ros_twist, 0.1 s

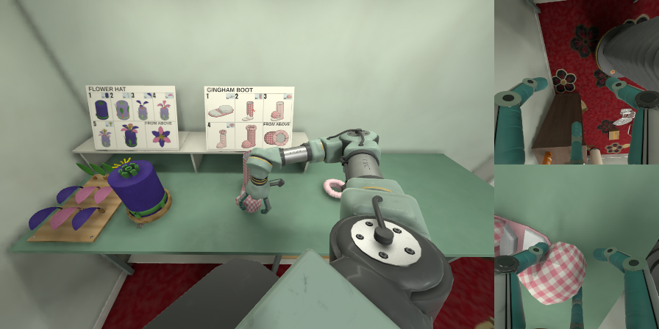R 381 -349 65, 3 0 -100, -54 84 -2, 81, tips 0 -56 147, 32 18 146, -45 27 146. L 347 358 291, 0 0 -100, -26 -96 0, 100, tips 0 58 147, 50 -29 147, -50 -29 146. Base. Head -40 40. Camera 90 -54 631, 59 -49 -64, -64 -77 0

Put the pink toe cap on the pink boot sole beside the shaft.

right_twist: {linear: {x: 0.091, y: -0.014, z: 0.017}, angular: {x: -0.04, y: -0.03, z: -1.50}}
right_gripper: {position: 0.066}
right_thumb: {thumb_x: 0.000, thumb_y: 0.000, thumb_z: 0.000}
right_index: {index_x: 0.000, index_y: 0.000, index_z: 0.000}
right_middle: {middle_x: 0.000, middle_y: 0.000, middle_z: 0.000}
left_twist: {linear: {x: 0.000, y: 0.000, z: 0.000}, angular: {x: 0.00, y: 0.00, z: 0.00}}
left_gripper: {position: 0.100}
left_thumb: {thumb_x: 0.000, thumb_y: 0.000, thumb_z: 0.000}
left_index: {index_x: 0.000, index_y: 0.000, index_z: 0.000}
left_middle: {middle_x: 0.000, middle_y: 0.000, middle_z: 0.000}
cmd_vel: {linear: {x: 0.000, y: 0.000}, angular: {z: 0.00}}
head: {pan: 0.00, tilt: 0.00}
